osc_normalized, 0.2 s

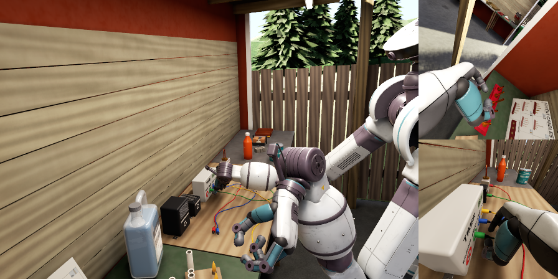R 850 -385 838, 44 -8 -89, -16 -99 1, 11, tips 24 36 134, 26 80 136, 9 54 92. L 485 545 1197, 78 31 -54, 54 -77 34, 10, tips 24 -37 133, 26 -80 135, 9 -54 92. Base. Camera 355 1034 1599, 33 -90 -28, -94 -32 -7

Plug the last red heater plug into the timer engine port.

[-0.032, 0.004, 0.036, 0.000, 0.000, 0.000, 0.82, 0.000, 0.000, 0.000, 0.000, 0.000, 0.000, 0.000, 0.000, 0.000, 0.000, 0.000, 0.000, 0.000, 0.000, 0.000, 0.83, 0.000, 0.000, 0.000, 0.000, 0.000, 0.000, 0.000, 0.000, 0.000, 0.000, 0.000, 0.000]
